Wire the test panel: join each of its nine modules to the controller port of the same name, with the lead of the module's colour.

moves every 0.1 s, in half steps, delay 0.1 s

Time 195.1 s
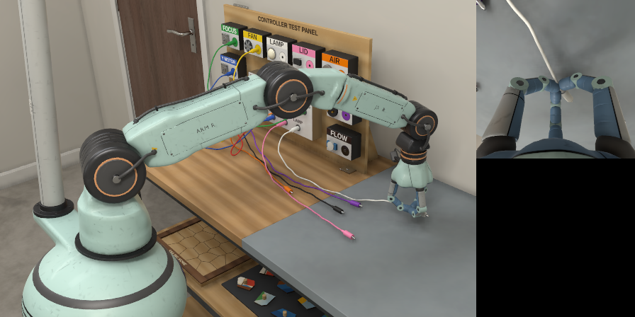C527 R592699551502600500596498473000t500499631i510508631m491505630e515605528

R434438576500470494500
R425444586498466493500
R422448589499466491500t500513490i483487485m515491487
R422448589500466492500t500512490i484488486m514492488
R424450587502464494500
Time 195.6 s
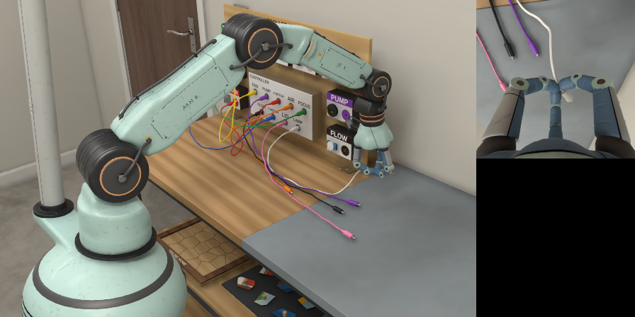C527 R573682573510600501599490503000t500499631i510509632m492505630e500581537

R424450587502464492500
R424450589502464492500
R422448589502464492500
R424450587504466493500
R425450586504466493500
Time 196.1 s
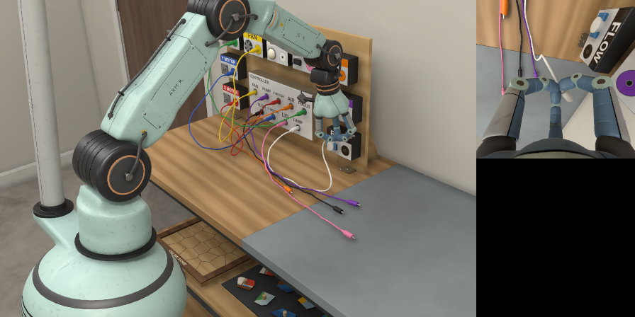C527 R553668598516598507592482536000t500499631i510509632m492505630e484567544

R424450587504464495500
R424448589506464495500
R424448587506466494500
R423450587506464494500
R424450587508464496500
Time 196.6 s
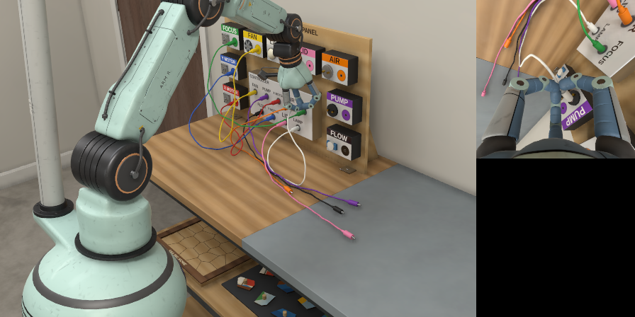C527 R532654622519597517574474563000t500499631i510509632m492505630e471561548

R426450588508464496500t500513490i483487485m515491487
R429450587508466496500i484488486m514491488
R440458584508470496500t500512490
R462470576508474496500
R491488556504484499500t500514488i481486483m517490485
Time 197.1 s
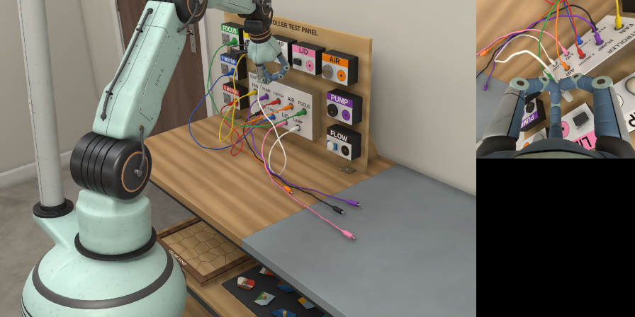C527 R514642646516594529550467580000t500499631i510509632m491505630e463560554

R514500536502494501500t500513489i482487484m516491486
R516504517t500512491i484487486m514491488
hold
Rt500512490
Rt500513490i483487485m515491487
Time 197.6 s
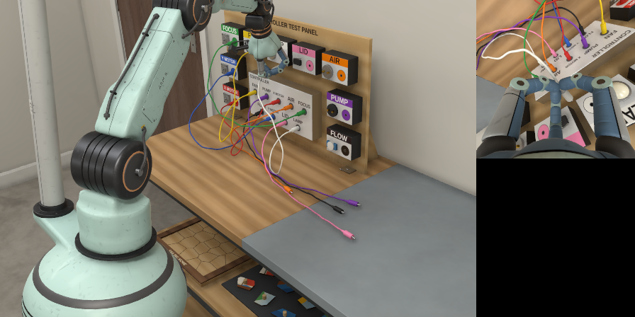C527 R515641653514594531546466582000t500499631i510509632m491505631e465566559

hold
hold
hold
R497488516499500504500
R495476530496500507500
R496476534495502509500
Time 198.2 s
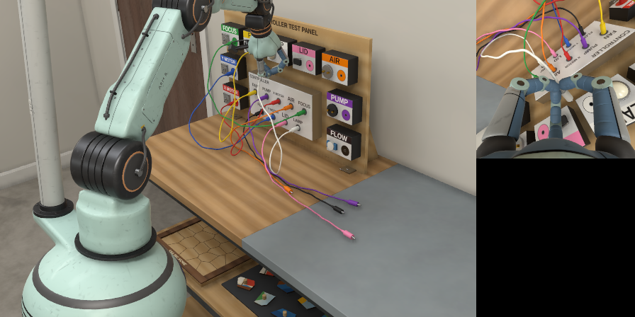C527 R515640654513594530546467582000t500500631i510509632m492505631e465567560

R495480528495502509500
R496486520
R498492512499502504500
R505500506
R511504505500500500500
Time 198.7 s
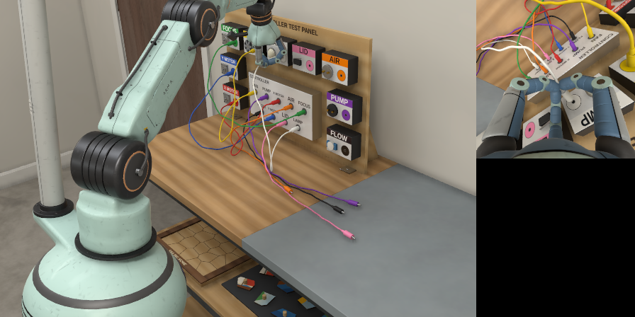C527 R514636661508596527549473583000t500500631i510509632m492505631e467578568

R511506505
R511506505
R509506505
R507504504
R507500504
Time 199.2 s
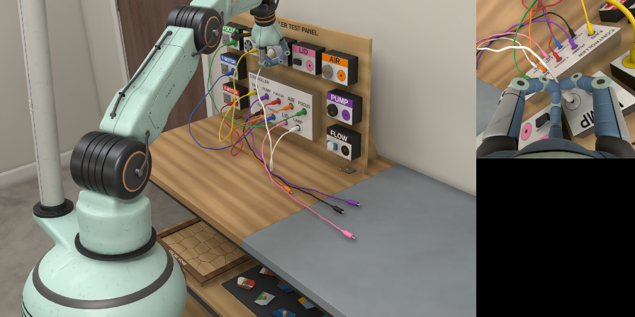C527 R516637662508596527549473583000t500500631i510509632m492505631e469582570

R509500505t500514489i482487484m516491486
R511498505506504495500t500515487i480485481m518490483
R511494504509510492500t500517485i478484478m520488480
R512490502512514489500t500518484i477484477m521488479
R514494502514514488500
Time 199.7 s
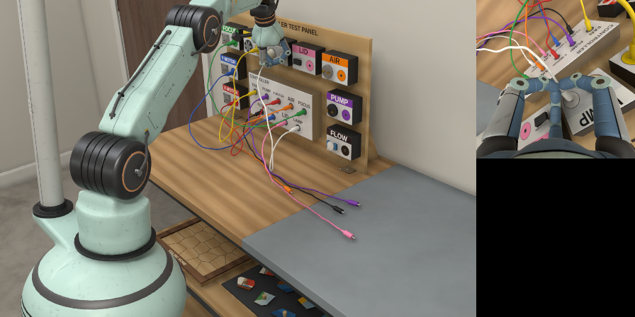C527 R517636663511595529551469580000t500499632i510508632m492505631e468580569

R515496505512512487500
R516498509509508490500
R515500511t500519484
R516500509503502499500
hold
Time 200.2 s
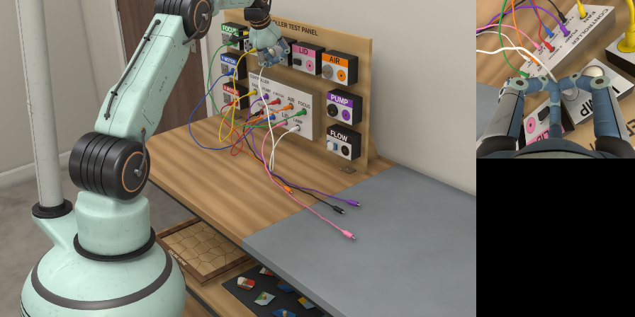C527 R518635663522591536554458573000t500498631i509507632m493503631e465571564

hold
hold
R508500502
R504500499t500511490i483489484m514493485
R504500499t500495498i496496495m501500496
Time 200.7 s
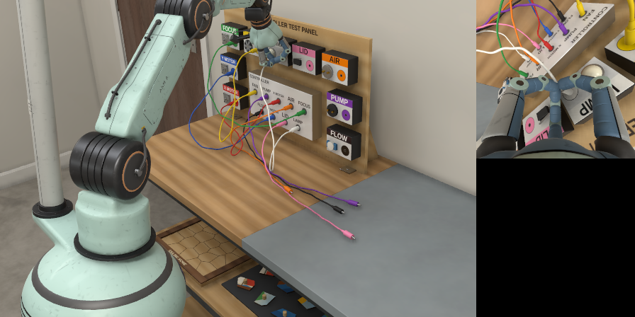C527 R519635663522590536554458572000t500499631i509507632m493503631e465571564

R503500499t500484501i506501500m492505501
R501498496t500482502i507503501m491507502
R494494494t500483503i506505501m492506503
R487486490t500491501
R483478480500502500500t500499500i501501500
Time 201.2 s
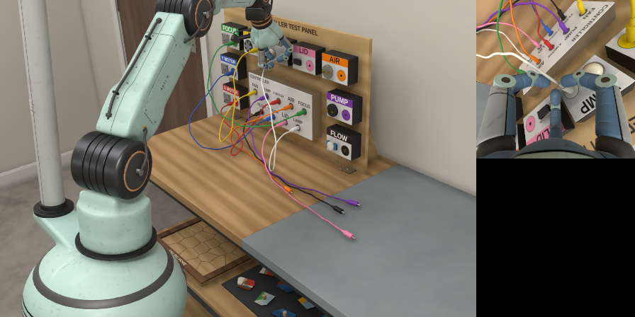C527 R519634663522590536555457572021t500481633i516509633m485508632e465570563

R482476459497506501500t500503500i499499500
R484482436497512503500t500503500
R499502416494522505500
R518524401491530508500
R533540393491536510500
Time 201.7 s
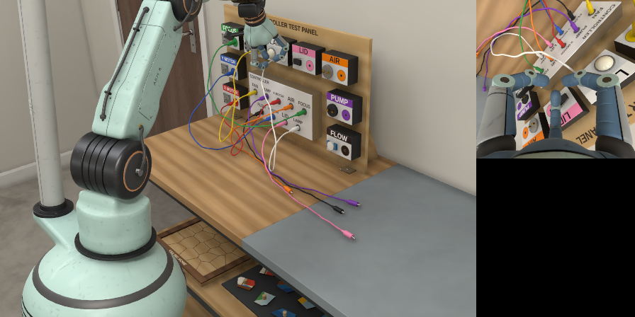C527 R515630652524591534560459569022t500480633i517510633m484509633e460558553

R541546389491540510500
R542550387491542510500
R540550387493540510500
R542550387493540510500
R542550387493540510500
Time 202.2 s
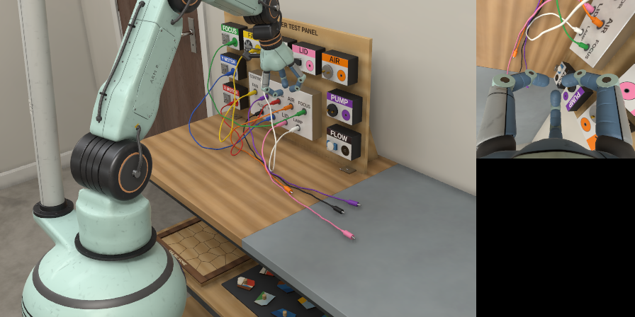C527 R525643618525595517586470542022t500481633i517509633m484509633e463552542

R541550389495540511500
R542550387494540513500
R542550387496540513500
R542550387496540511500
R542550387496540511500
